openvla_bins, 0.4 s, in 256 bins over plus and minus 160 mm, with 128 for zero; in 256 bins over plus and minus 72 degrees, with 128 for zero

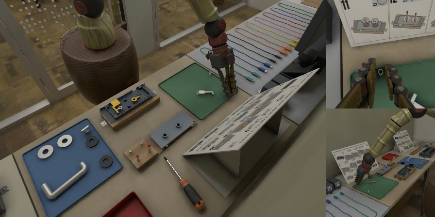R 295 -77 867, 33 88 34, -83 44 -35, 17. Base. Camera 1479, -1 -63 -77

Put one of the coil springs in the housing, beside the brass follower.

128 125 124 128 128 128 33 128 128 128
